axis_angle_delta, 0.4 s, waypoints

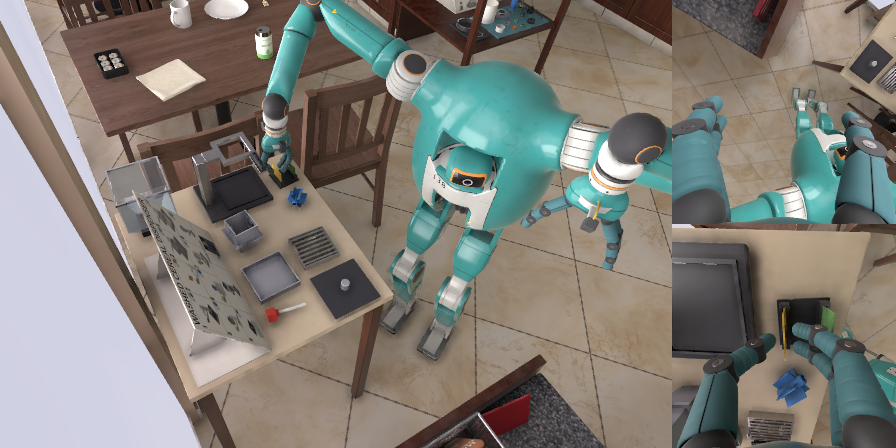R 263 -526 60, 3 -3 -100, -94 33 -4, 18, tips 0 -18 146, 12 17 147, -12 17 147. L 393 283 482, 0 0 -100, 6 -100 0, 126, tips 0 75 145, 12 -74 147, -12 -74 147. Base. Camera 1077 233 1167, -53 -34 -78, -58 81 4

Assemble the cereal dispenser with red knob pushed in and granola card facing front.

right position: 0.0 -0.1 -0.5; rotation: -0.49 0.73 0.49 0.1; gripper: 0.2; thumb: 0.0 0.9 0.0; index: 0.0 -0.8 0.0; middle: 0.0 -0.8 0.0
left position: 0.0 0.0 0.0
base: 0.0 0.0 0.0
